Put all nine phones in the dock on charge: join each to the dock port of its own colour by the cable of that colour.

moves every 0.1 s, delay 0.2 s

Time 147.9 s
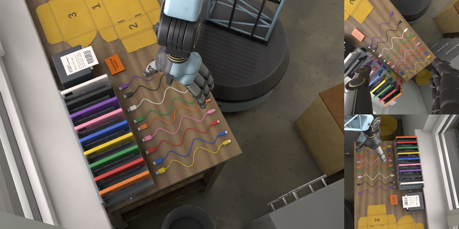C570 R503759367500600500593500462152t500408676i530590678m500590678r470590678e526606444

hold
Ri500503499r500503499
Ri500513494r500513494
Ri500520490r500520490
Ri500528483r500528483
Ri500522485r500522485
Ri500512491r500512491
Ri500506494r500506494
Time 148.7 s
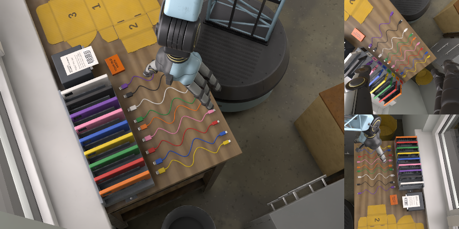C570 R503759367500600500593500462152t500407676i530615665m500590678r470615665e526606444

hold
hold
R496501504499501499500t500504500m500497500
R491503510496501498500t500507500m500493500
R485505516493503498500t500510500m500490500
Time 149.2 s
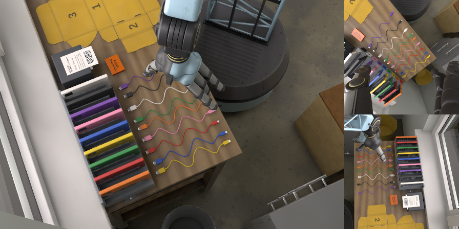C570 R503759367500600500593500462152t500407676i530619662m500590678r470619662e526606444

R482507519491505497500t500510500m500490500e489496519
R481509520490505496500t500510499m500490499
R481509520490506496500t500508499m500490499
R482509519489507498500t500507500m500489500
R485509516489508499500t500506500m500489500
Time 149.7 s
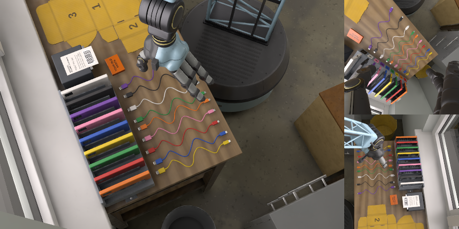C570 R495763375505599486590490457130t500422676i530619662m500575678r470619662e521605452

R486510515490508499500t500507500m500489500
R485511515490508499500t500507500m500489500
R485511516490508499500t500508500m500489500
R483515518488513502500t500508499m500488500
R478521522486518505500t500509500m500488498
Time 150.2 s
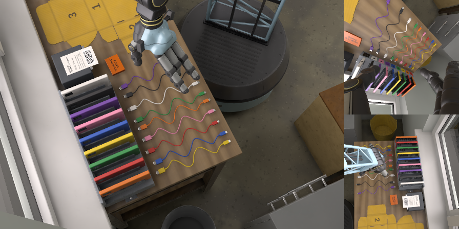C570 R486768383503595468582479447104t500431676i530619662m500558678r470619662e509606465

R476527524485522507500t500509500m500488492
R477530522488523509500t500509500m500489487
R480532518492524511500t500509500m500490485
R483534514495523513500t500509500m500490490e475530467
R483538512499522514500t500510496m500490494e474538455
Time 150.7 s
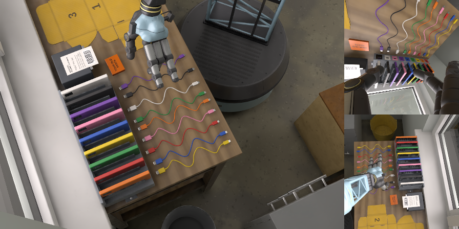C570 R475780394480585451563473427073t500443676i530619662m500539668r470619662e492615477

R483541510502521514500t500511491m500490498e476545445
R486542505504518513500t500511486m500490499e481548440
R490540503505514511500t500511485m500494500e484547446
R492536502t500510489m500495500
R495530500502503503500t500509494m500495500
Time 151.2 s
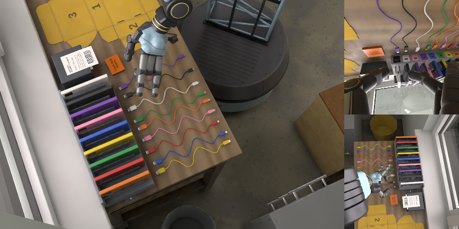C570 R465799399447576464539484409042t500459666i530619662m500524660r470619662e480635456

R496521498t500507499m500496500
R499512498t500506501
R499506499t500505501
Rt500506500
R500500500t500505500
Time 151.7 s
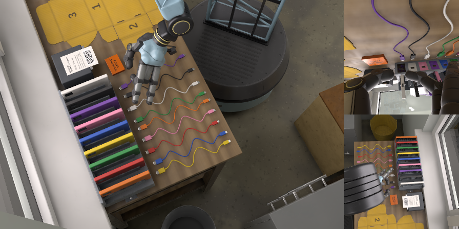C570 R463811399442575469535488407024t500471658i530619662m500519660r470619662e474649445

Rt500505500
Rt500500499m500499500
Rt500502499i500504496m500495498r500504496
Rt500502500i500506495m500500501r500506495
Rt500502500i500505495m500499500r500505495
R500500499t500502500i500505496m500503501r500505496
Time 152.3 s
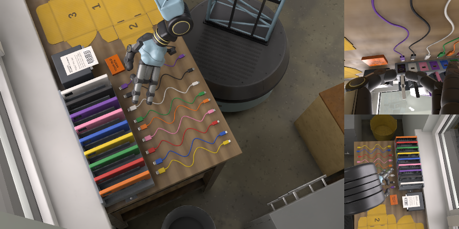C570 R463811399442575469535488407018t500476657i530619662m500517660r470619662e474650445

R499502498501499498500i500503497m500502500r500503497
R497505498503498496500
R495507497505496493500t500501500
R494508496507495490500
R493508495508494488500e508486503
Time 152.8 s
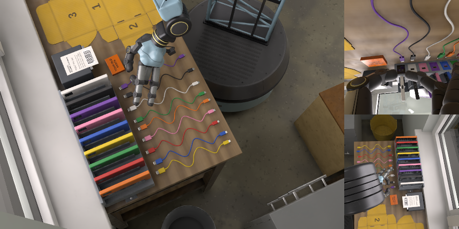C570 R462812399444577469536489407017t500479658i530624657m500518660r470624657e474649445

R493508495509493487500e511487498
R494508496509493486500e515488490
R495508496509494487500e519490481
R495507496508495489500e521494474
R496508496508495490500e522497469
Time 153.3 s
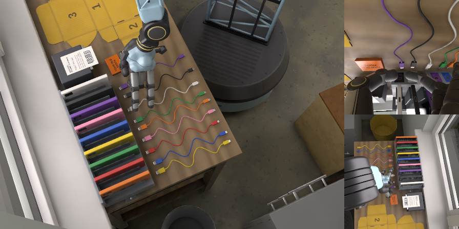C570 R460817397464590476544494411016t500479658i530625657m500519660r470625657e479643444

R496508497507496491500e522501467
R496508497505497493500e520504469
R496509497503498495500e513507477
R497510498e506509485
R498509499501500499500e500509492
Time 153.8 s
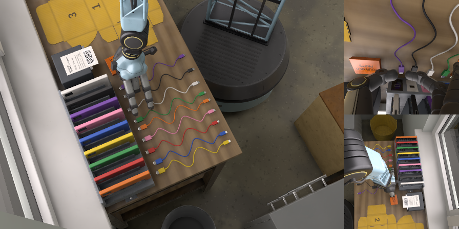C570 R458821395481597485551496414016t500479658i530625657m500519660r470625657e489643430

R500507498e499506495
R502503495e501503495
R503501493
R503499493
R503500495
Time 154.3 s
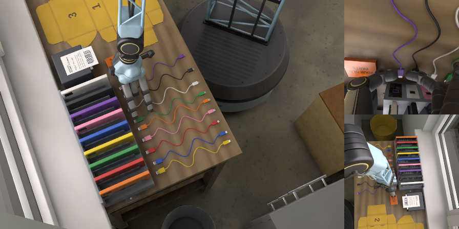C570 R457825393484598486552497414016t500479658i530625657m500519660r470625657e490646425

R502500497
hold
R500498500499499501500
R500496501497499503500
R500496502495498505500
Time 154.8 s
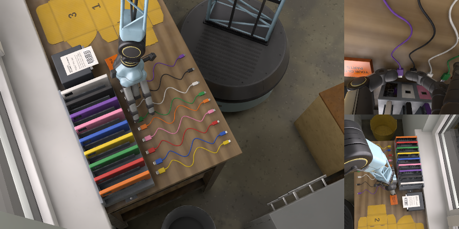C570 R458825391484598486552497414016t500479658i530625657m500518660r470625657e492646423

R501496503493497506500
R501497502492496508500e465507544
R501496503489496510500e466511544
R501496502487495511500e467515542
R502495502487495510500e467519543
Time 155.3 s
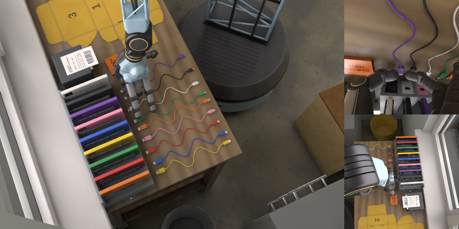C570 R458823392476594478555494417016t500479658i530625657m500518660r470625657e480647438

R502496502488495510500
R502497503489496509500
R502498503490496508500
R501499503492497506500
R501499502494498505500
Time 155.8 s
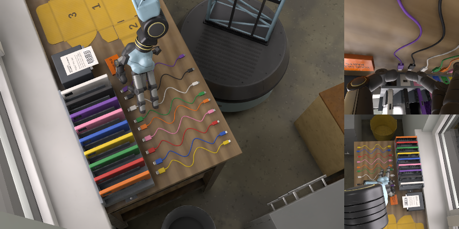C570 R459821392463582457563489423016t500479658i530625657m500519660r470625657e466655457

R502499502496498504500
hold
hold
hold
hold
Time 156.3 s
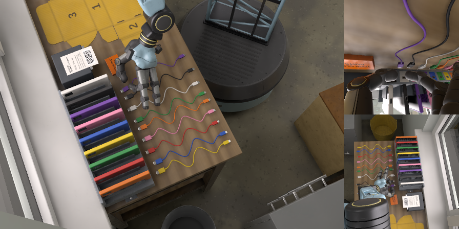C570 R459820393458575449567487427016t500479658i530625657m500519660r470625657e461661462

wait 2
R500502500
R500504500500501500500
R500508500
R500510500500501500500
R500509500e496510498
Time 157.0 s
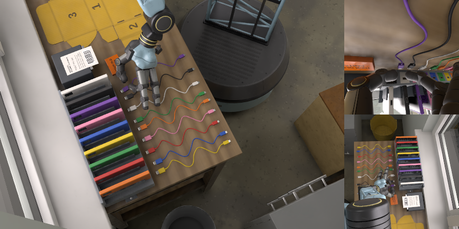C570 R459821393458575449567487427016t500479658i530625657m500519660r470625657e460662462

R500506500e497507500
R501505500e497507500
R501506500e498507499
Re499504499
hold
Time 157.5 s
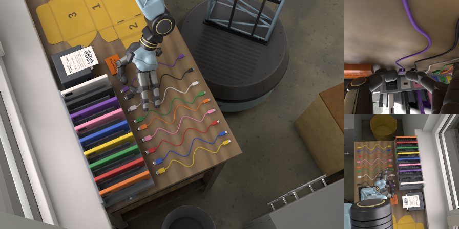C570 R459825393457575449566487426016t500479658i530625657m500519660r470625657e459666461

hold
R500503500t500499501
hold
R501503500t500499502
hold
R501503500t500498503
hold
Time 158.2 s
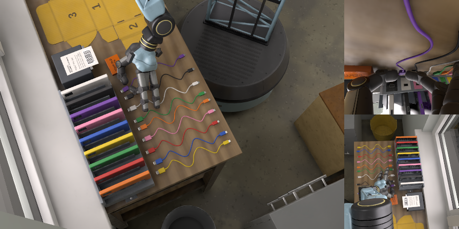C570 R459826393457575449566488426015t500480657i530625657m500519660r470625657e459667461

Rt500500502m500499500
Rt500503501m500495500
hold
Rt500503501m500495500
Rt500503501m500501500
Rt500504498i500497503m500490495r500497503
Rt500511494i500493506m500479487r500493506
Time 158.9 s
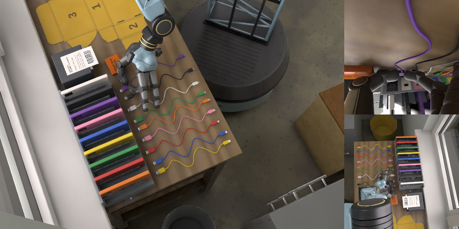C570 R459826394457575449566488426009t500483657i530625657m500515660r470625657e459667461

Rt500516490i500493506m500471480r500493506
Rt500517490i500492506m500470480r500492506
Ri500492506r500492506
Rt500518489i500492506m500470479r500492506
Ri500492506r500492505
Rt500519488m500470478r500492505
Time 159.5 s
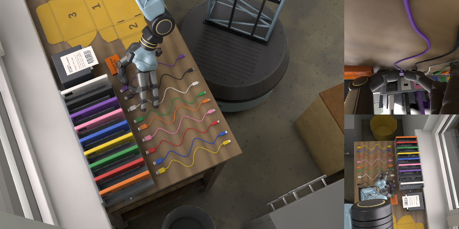C570 R459825394458575449566487426009t500483657i530619661m500515661r470615665e458667461

Ri500492506r500492505
Rr500492505
Ri500507494r500508494
Ri500514487r500517488
Ri500515486
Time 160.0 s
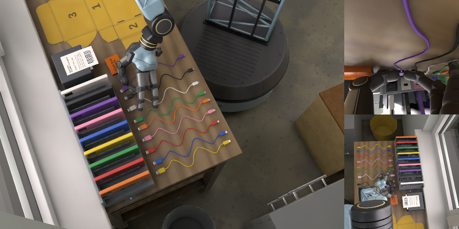C570 R459825394458575449566487426008t500483657i530618663m500514661r470603672e458667462

Ri500509491r500514489
Ri500499501r500509492
Ri500495505
Ri500495505
hold
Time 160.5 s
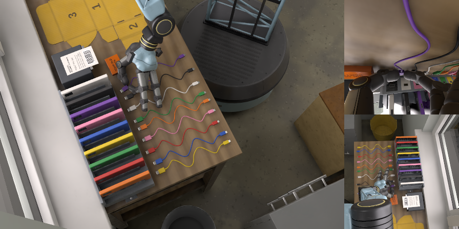C570 R459825394457575449566488426009t500483657i530631650m500515661r470623658e458667461

hold
hold
R502497499
R504489498500501500500e504490500
R508482491501503501500
R512479483503507501500
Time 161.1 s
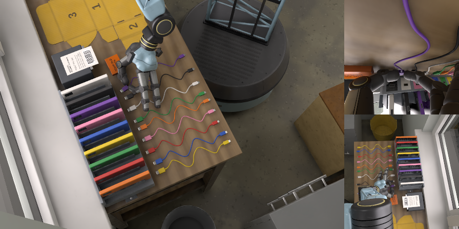C570 R459825394457575449566488426008t500483658i530627655m500514661r470626655e459666461

R513484473505510502500
R515490469506513502500e533485444
R515496468507514502500e534492444
R514499469507513502500e533496448
R512500470506511502500e530499455
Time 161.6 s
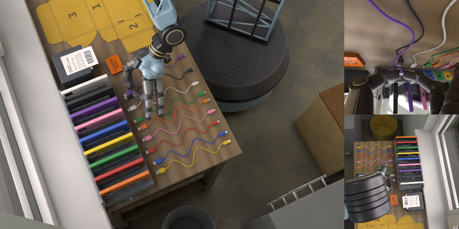C570 R465817384450576459556493418008t500483658i530627655m500514660r470626655e470657444

R510501471504509501500e525502464
R507502475503506501500e517504475
R503503479e510505484
R499504486
R497504492
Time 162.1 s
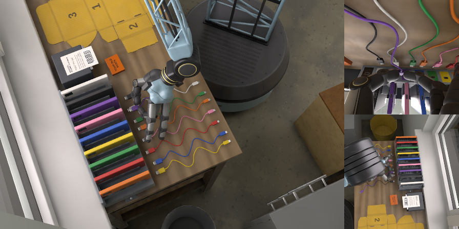C570 R470818370442578476541502409008t500483658i530627655m500514660r470626655e483658424

R497503496
R497500498
hold
hold
R500500500
